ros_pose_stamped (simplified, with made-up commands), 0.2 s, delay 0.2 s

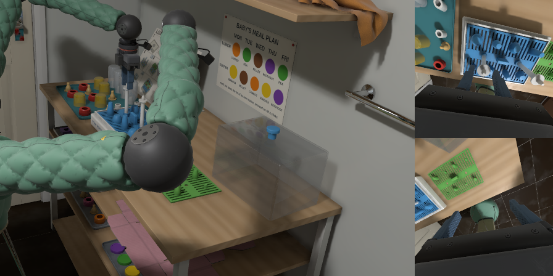R 600 -129 313, 0 0 -100, 0 -100 0, 110. L 572 388 187, 0 0 -100, 22 -98 0, 40. Camera 257 -1306 798, 33 85 -42, 94 -31 10
right_pose: {position: {x: 0.6000, y: -0.1295, z: 0.3131}, orientation: {x: -1.000, y: 0.000, z: 0.000, w: 0.000}}
right_gripper: {position: 0.1100}
left_pose: {position: {x: 0.5723, y: 0.3878, z: 0.1866}, orientation: {x: -0.994, y: -0.109, z: -0.002, w: 0.002}}
left_gripper: {position: 0.0400}

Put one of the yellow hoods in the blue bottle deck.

right_pose: {position: {x: 0.6000, y: -0.1293, z: 0.3131}, orientation: {x: -1.000, y: 0.000, z: 0.000, w: 0.001}}
left_pose: {position: {x: 0.5404, y: 0.4205, z: 0.2013}, orientation: {x: -0.993, y: -0.113, z: -0.019, w: 0.003}}
left_gripper: {position: 0.0684}
